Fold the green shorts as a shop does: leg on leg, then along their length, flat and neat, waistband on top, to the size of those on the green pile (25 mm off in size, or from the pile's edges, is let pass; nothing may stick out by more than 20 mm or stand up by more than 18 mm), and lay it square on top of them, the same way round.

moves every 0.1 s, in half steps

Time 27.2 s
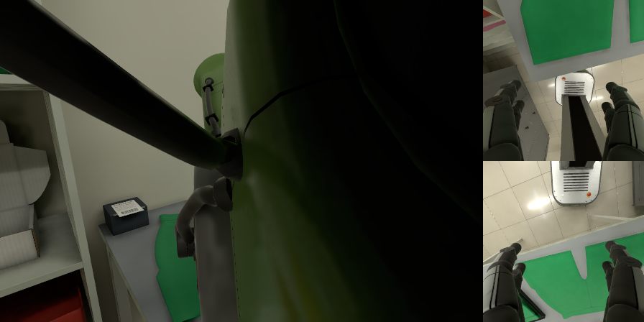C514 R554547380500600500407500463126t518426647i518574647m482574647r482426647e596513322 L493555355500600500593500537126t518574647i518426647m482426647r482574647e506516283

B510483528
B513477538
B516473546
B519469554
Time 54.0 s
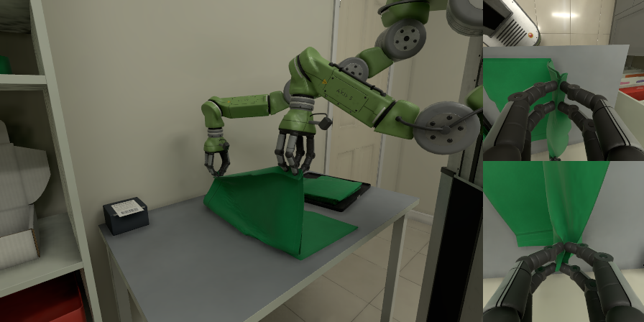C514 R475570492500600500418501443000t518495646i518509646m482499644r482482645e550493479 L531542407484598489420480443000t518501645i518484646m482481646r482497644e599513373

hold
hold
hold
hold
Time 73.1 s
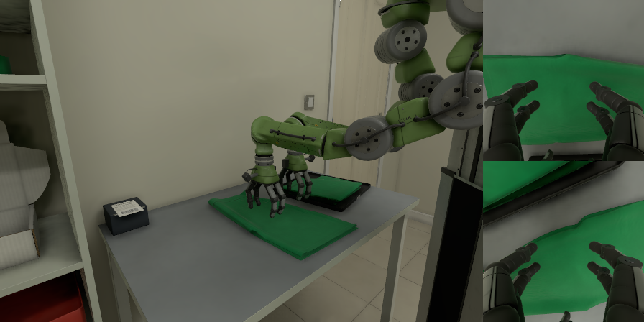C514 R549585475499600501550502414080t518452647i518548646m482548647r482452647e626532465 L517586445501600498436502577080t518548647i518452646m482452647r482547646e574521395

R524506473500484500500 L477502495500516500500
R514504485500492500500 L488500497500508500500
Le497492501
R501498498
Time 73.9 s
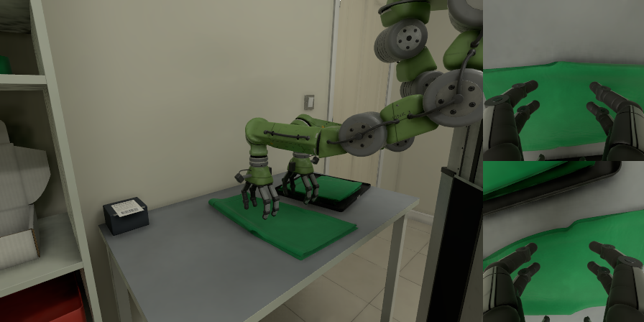C514 R552587472499600501557502418080t518452647i518548646m482548647r482452647e629532465 L513587445501600498442502582080t518548647i518452646m482452647r482547646e572519396

R499516497498498499500 L501516498502502501500
R499526497 L498524499
R498530499 L498530499502500501500
R498534499 L498532499
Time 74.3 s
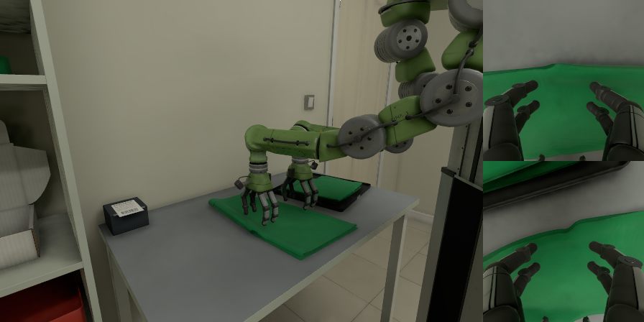C514 R551592472500600501558501418080t518452647i518548646m482548647r482452647e629533465 L513592445501600499443501582080t518548647i518452646m482452647r482547646e572520396

R498532499498500499500 L500532500503500502500
R499526497 L500526500
R501518498 L501518498
R501508498
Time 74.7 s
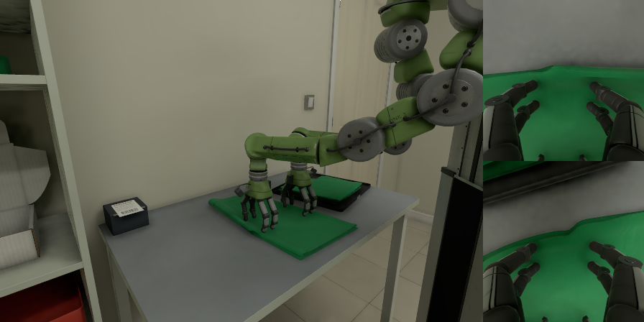C514 R551598472500600500558500418080t518452647i518548646m482548647r482452647e628534465 L512598445500600500443500582080t518548647i518452646m482452647r482547646e571522396

L501500498
hold
hold
R501500498 L501500498
R501502498 L501504498
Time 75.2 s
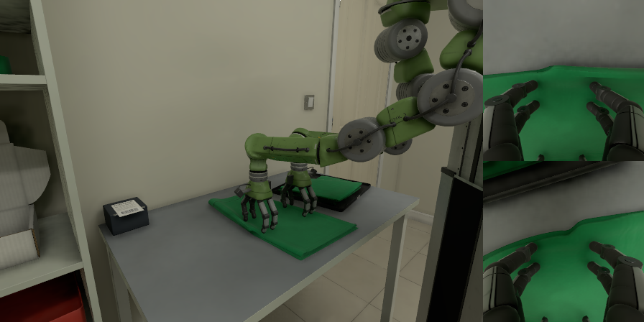C514 R551598472500600500558500418080t518452647i518548646m482548647r482452647e628534465 L512598445500600500443500582080t518548647i518452646m482452647r482547646e571522396

R503504499 L501506498
R503504499 L501508498
R501504498 L503508499
R500506500 L503508499
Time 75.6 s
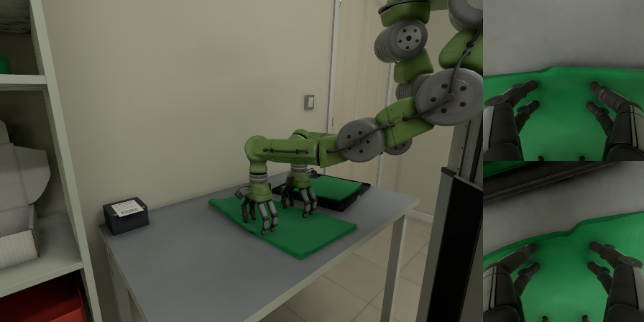C514 R551600472500600500558500418080t518452647i518548646m482548647r482452647e628535465 L512600445500600500443500582080t518548647i518452646m482452647r482547646e571522397

R501506498 L501508498
R501504498 L502510497
R501504498
L504508498r500502501
hold
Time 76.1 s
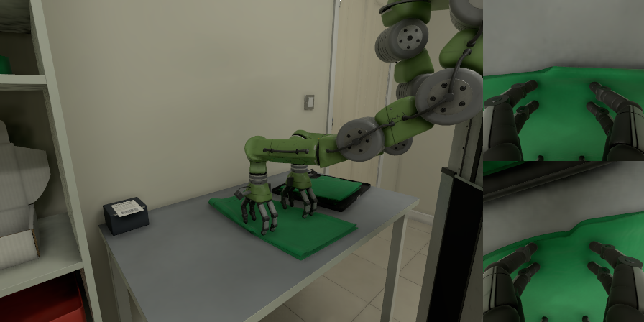C514 R551600472500600500557500418080t518452647i518548646m482548647r482452647e627535465 L512600445500600500443500582080t518548647i518452646m482451646r482547646e570522397

Ri500501501r500501500 Lm500501501
Li500501501
R503504499 Lm500502501
Lm500502500r500503500
Rt500505500i500495500m500494500r500506500 Lt500495500i500506500m500506500r500495500
Rt500511500i500489500m500489500r500511500 L502508497t500489500i500512500m500511500r500489500
Rt500511500i500489500m500488500r500512500 Lt500489500m500512500r500488500
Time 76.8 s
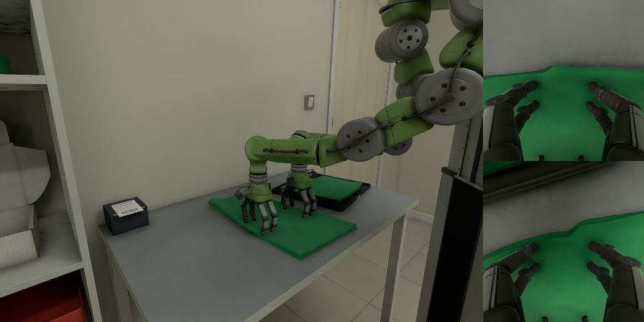C514 R551600471500600500558500418073t518456647i518546647m482545646r482454646e627535465 L512600445500600500443500582074t518544647i518454647m482454647r482545647e570522397

Rt500510500i500488500m500489500r500512500 L504506498t500490500i500512500m500512500r500489500
Rt500509498i500486498m500485498r500515498 Lt500495499i500509499r500491499
Rt500520495i500470493m500470493r500529493 L504508498t500484496i500524495m500524495r500476495
Rt500526492i500462487m500462487r500538487 Lt500474492i500538488m500538488r500463488
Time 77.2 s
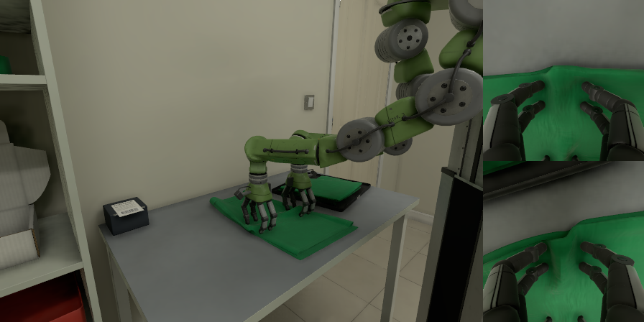C514 R551600471500600500557500418050t518467646i518534646m482533646r482467646e627535465 L512600445500600500443500582056t518535646i518463646m482462646r482536646e571522397

Rt500519495i500474492m500475492r500525492 Lt500476494i500533490
R500502500t500508500i500492500m500492500r500508500 Lt500487498i500515496m500516496r500485496
Rt500500503i500504505m500501504r500499504 L502502497t500497502i500500503m500501503r500498503
R504502498t500498503i500506504m500504504r500496504 L502504497t500500503i500495505m500497505r500501504
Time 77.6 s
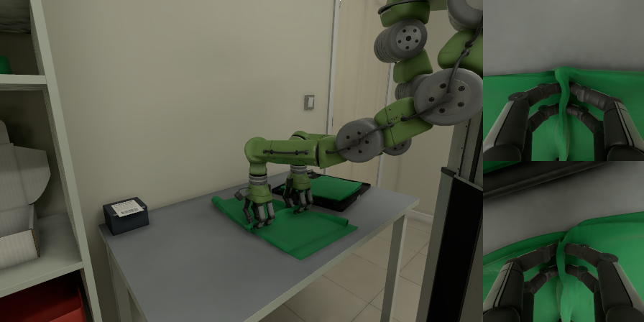C514 R551601472500600500557500418004t518488642i518508641m482509641r482491641e627535465 L512601445500600500443500582004t518513642i518492640m482490640r482510641e571522397

Rt500498502i500505503m500504503r500496503 L502508497t500501502i500495504m500496504r500503503
R501504498t500498503i500505503m500504503r500496503 L503512495t500501502i500495504r500503503
Ri500505503m500504503r500496503 L503510495t500502502i500496503m500496503r500504503
Rm500504502r500496502 Li500495503m500495503r500505503
